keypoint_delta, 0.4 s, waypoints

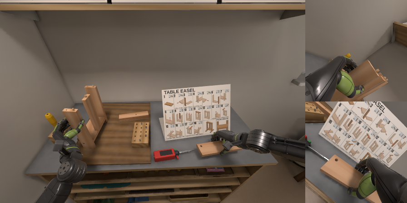R 336 574 362, -3 100 2, -19 -2 98, 53, tips 16 10 125, 22 78 125, 4 79 125, -12 79 122, -28 74 109. L -351 409 381, 7 0 100, 100 1 -7, 53, tips 15 -12 124, 22 -80 125, 4 -81 125, -12 -81 122, -27 -76 109. Base. Head -13 38. Camera 634, 0 61 79, 100 0 0

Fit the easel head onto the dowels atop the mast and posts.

R499498501497501515502501486t504552483i499468491m500486497r500494499l500500500 L500500500485500501514500499t504447479i499531492m500517496r501507499l500500500 B500500500
